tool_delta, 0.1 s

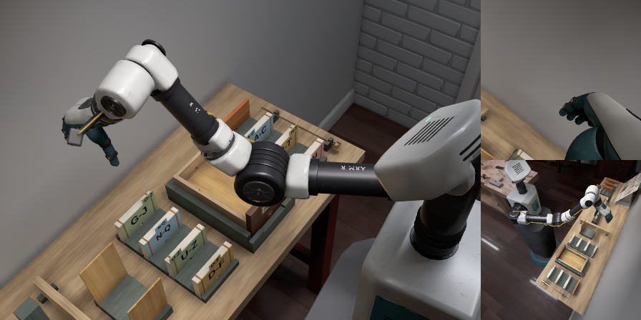R -326 812 701, -5 100 1, -84 -5 54, 86, tips 15 -4 124, 21 97 126, 4 98 125, -12 98 122, -28 98 105. Base. Camera 2123, -4 78 63, 100 6 0

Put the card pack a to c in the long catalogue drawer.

R476524496485505509479t500512500i500489500m500488500r500488500l501490504 B500500500
